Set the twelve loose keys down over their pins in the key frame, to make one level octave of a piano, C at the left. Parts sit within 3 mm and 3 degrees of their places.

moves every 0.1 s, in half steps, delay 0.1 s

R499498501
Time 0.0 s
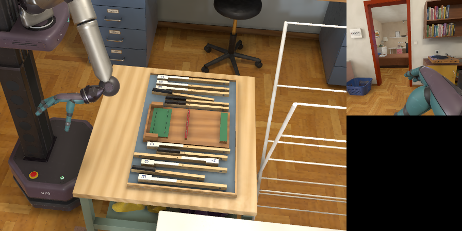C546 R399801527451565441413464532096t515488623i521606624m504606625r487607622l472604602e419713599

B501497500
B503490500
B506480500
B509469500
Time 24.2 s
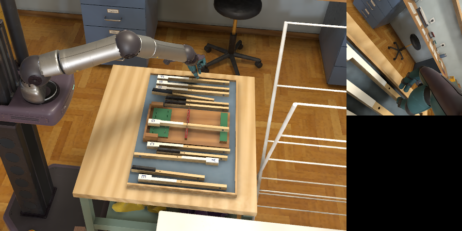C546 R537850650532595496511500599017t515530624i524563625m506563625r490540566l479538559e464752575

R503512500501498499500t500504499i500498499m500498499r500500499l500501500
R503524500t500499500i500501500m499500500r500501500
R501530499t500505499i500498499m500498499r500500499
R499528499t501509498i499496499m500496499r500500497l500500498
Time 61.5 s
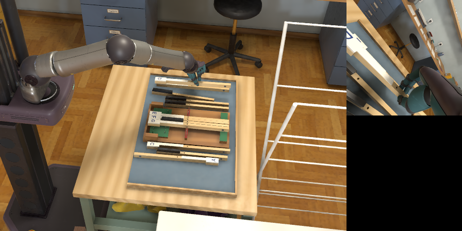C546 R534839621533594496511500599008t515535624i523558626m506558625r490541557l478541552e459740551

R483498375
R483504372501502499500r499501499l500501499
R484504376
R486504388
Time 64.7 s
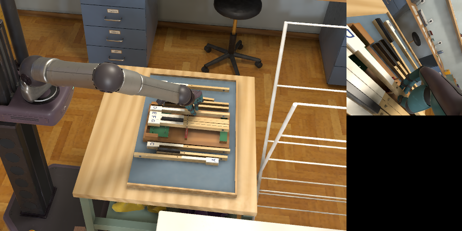C546 R531849587534594498509499600008t515535624i523558626m506558625r490543556l478542551e452748524

hold
hold
hold
hold
R499498499
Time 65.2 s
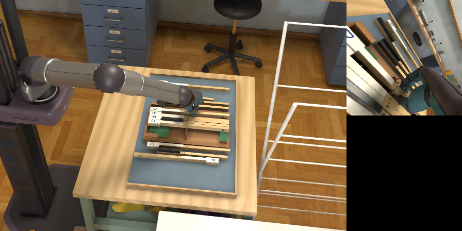C546 R531850587533594498508499600008t515535624i523558626m506558625r490543556l478542551e453748525

Rt501513496i499493497m500494497
Rt500504499i500497499m500498499
Rt500499500i500501500m500501500
Rt500497500i500503500m500503500
Rt500497500i499504500m500504500
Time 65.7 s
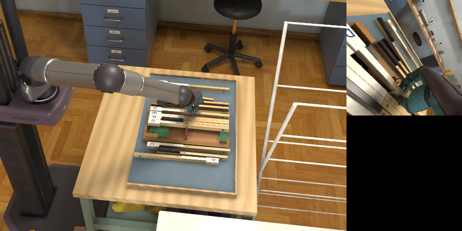C546 R531850587533594498508499600011t515533624i523560626m506560625r490543556l478542551e453748525

Rt500497500
hold
Rt500497500
R497496500t500496500
R497484500
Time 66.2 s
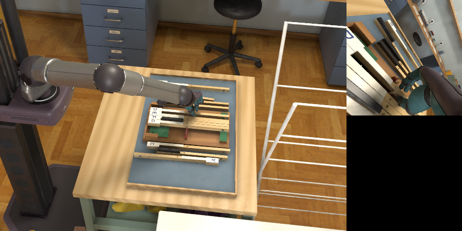C546 R531850587533594498508499600015t515533623i523563626m506563625r490543556l478542551e453748525

R497468497t499496501
R493446490i500501500
R488436478501500501500t500501501i501501500r500498504l500500503
R477448448501502504500r500499504l501498505
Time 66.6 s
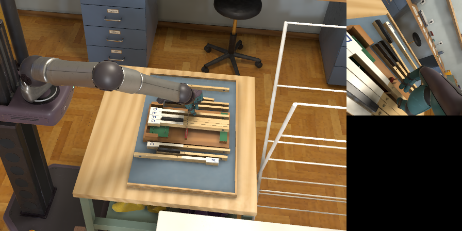C546 R530844587533594498508499600019t515529624i523563626m506563625r490543556l478542551e450743524

R462470418500500506500r500498507l501498506
R451490396501500507500l500499503
R447498386501500507500r500499505l500500502
R445502384500500508500r500500502l500500502
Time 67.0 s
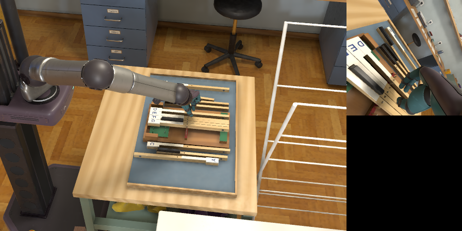C546 R524839573530595498508499600017t515531625i523564626m506563625r490540563l478540557e441739514

R447502386500498508500r500500502
R447504386500498508500e450494454
R447506389500500508500
R453522402l501499501
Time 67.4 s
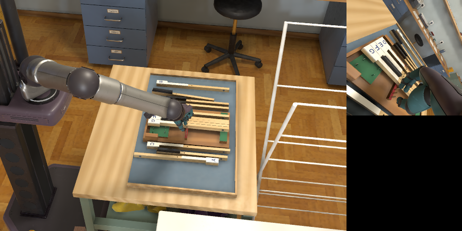C546 R515840553525597498508500600017t515531625i524564626m506563625r490540566l478540559e432738505

R461538419498500504500
R474548445
R484544468
R491526487
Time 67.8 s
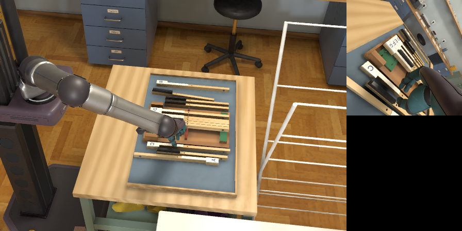C546 R509846539523597498508500600017t515531625i524564626m506563625r490540566l479539559e429743500

R496512496
R497502500
hold
hold
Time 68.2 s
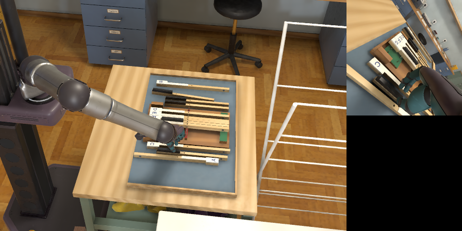C546 R508849538523597498508500600017t515531625i524564626m506563625r490540566l479539559e429744500

hold
hold
R497498503
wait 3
R501506504501502501500t500499500m500501500
R503512506501504501500
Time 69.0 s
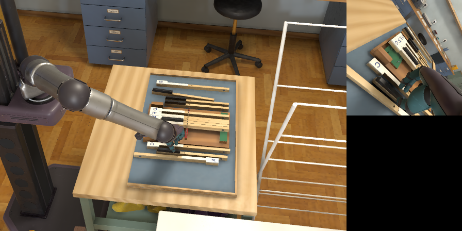C546 R508849538523597498508500600017t515531625i524564626m506563625r490540566l479539559e429744500

R501520507501504501500
R498526504500504500500
R499528501
R499524501
